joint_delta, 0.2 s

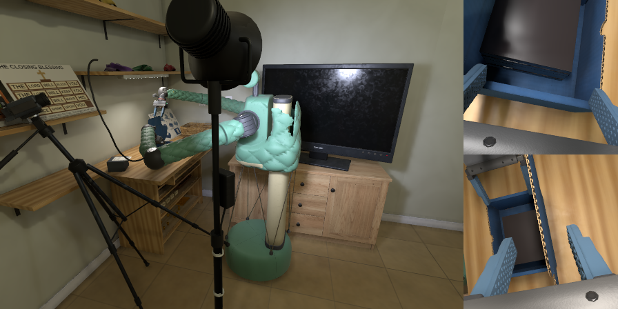R joints 95 40 -82 86 -63 77 -43, 874 -108 1112, -2 56 -83, 100 1 -2, 55. L joints 71 43 -74 103 100 -62 -37, 783 51 899, 1 -65 -76, -100 -1 0, 110. Torso joints 598. Base. Camera -241 1662 1458, 26 -91 -32, -96 -27 0

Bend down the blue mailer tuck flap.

R490493497503493489502500 L499498495498496498500500
